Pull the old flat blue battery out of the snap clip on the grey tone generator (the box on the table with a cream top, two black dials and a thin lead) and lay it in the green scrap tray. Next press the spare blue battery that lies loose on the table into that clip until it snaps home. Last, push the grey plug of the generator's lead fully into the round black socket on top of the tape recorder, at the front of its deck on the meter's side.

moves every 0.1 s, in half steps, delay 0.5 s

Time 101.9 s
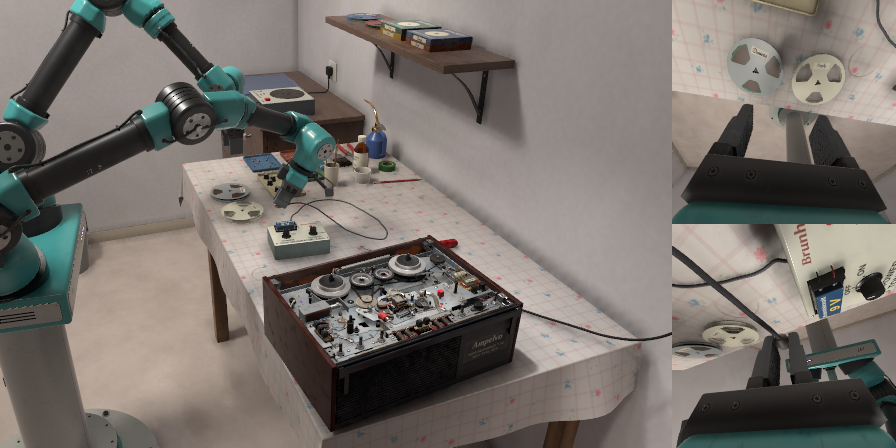C527 R465679625452587492505493400014 L426660678500600500539500408070

R564474415493512468500
R564474415493512468500
R564474417493512468500
R564472415493512468500
R562472415491512468500
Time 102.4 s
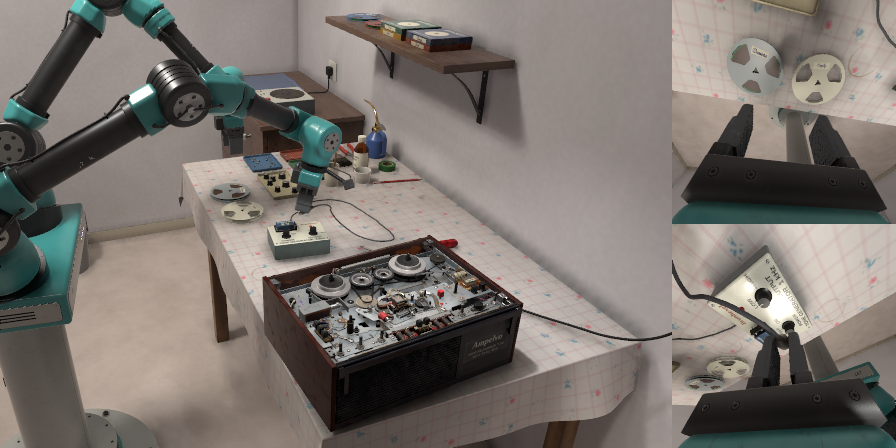C527 R482672602479597489491487401014 L426660678500600500539500408070

R562472415491512468500
R564474415493510468500
R564476415495508470500
R564480413495506470500
R562482413495504472500
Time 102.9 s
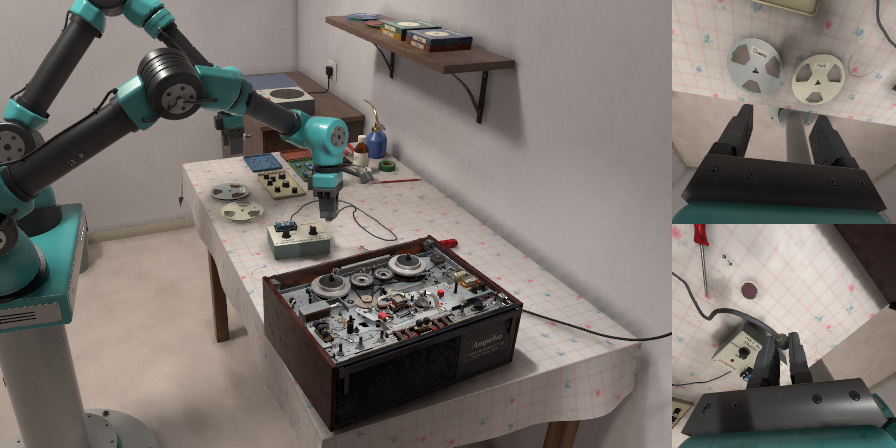C527 R500665579507598483475485404014 L426660678500600500539500408070

R562486415497502474500
R564490415497498476500
R564494413497496476500
R564494411499496478500
R564496413498494480500
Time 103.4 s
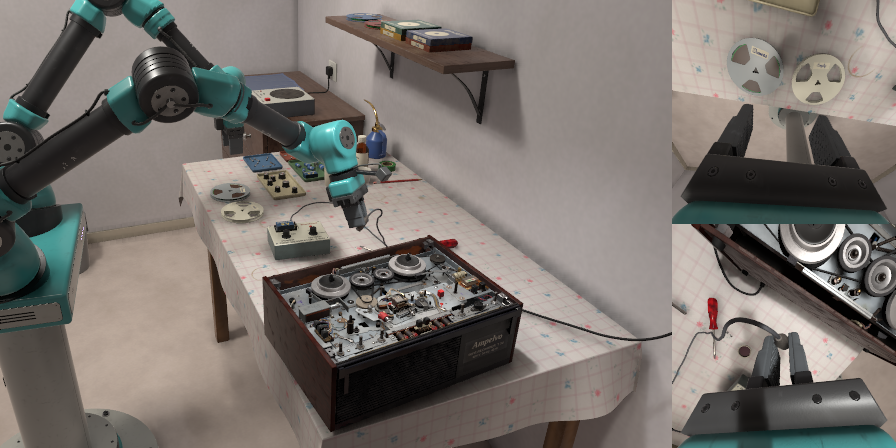C527 R517658555533591475464488408014 L426660678500600500539500408070

R564498413496492480500
R562500415499492478500
R564500413499492478500
R564498415498492480500
R560496421498494482500
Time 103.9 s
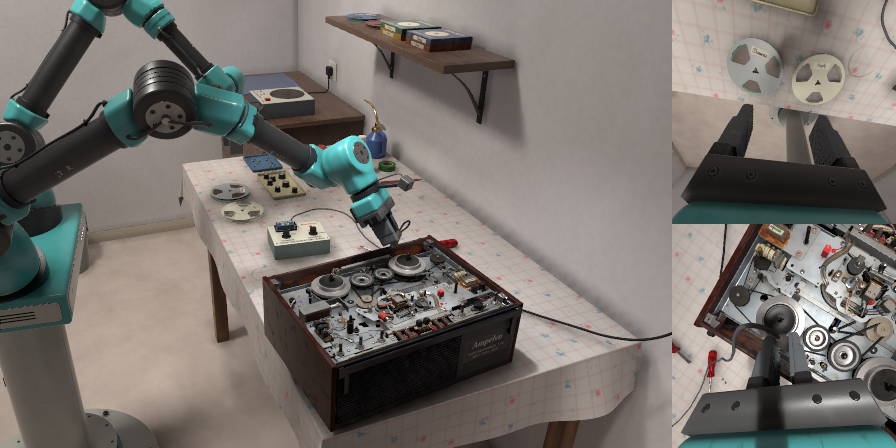C527 R534656532552581474464494407014 L426660678500600500539500408070

R554496427498494482500
R541498445498494486500
R527500463498496490500
R514498482 L500500502
hold
